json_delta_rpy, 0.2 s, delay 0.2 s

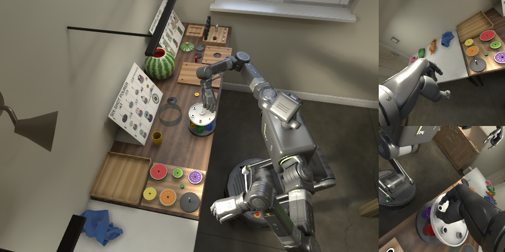R 359 -284 141, 0 6 -100, -12 99 6, 7, tips 15 31 124, 16 63 125, 7 45 63, -10 43 56, -22 41 51. L 434 350 320, 0 0 -100, -100 0 0, 33, tips 15 -13 125, 15 -80 126, 6 -43 74, -10 -41 66, -22 -39 59. Base. Camera 567 596 1314, -5 -55 -83, -99 13 -3

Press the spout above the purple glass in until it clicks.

{"right": {"grip": 0.12, "middle": {"middle_x": -1.0, "middle_y": 0.1, "middle_z": 5.4}, "ring": {"ring_x": -0.2, "ring_y": -2.0, "ring_z": 5.9}, "little": {"little_x": 0.3, "little_y": -2.0, "little_z": 4.3}}}
